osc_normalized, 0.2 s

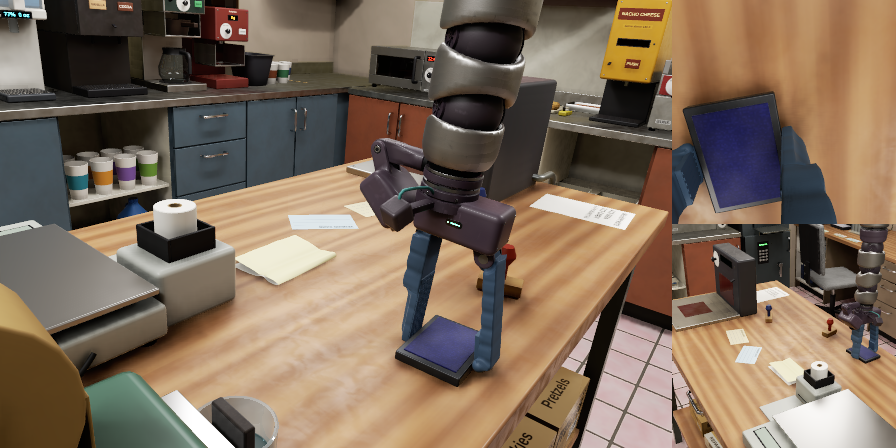R 368 -242 15, 8 -1 -100, 97 -22 8, 78. Camera 267 313 361, 34 -87 -36, -92 -39 7

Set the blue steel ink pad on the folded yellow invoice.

[0.030, -0.012, 0.120, 0.000, 0.000, 0.000, -0.14]
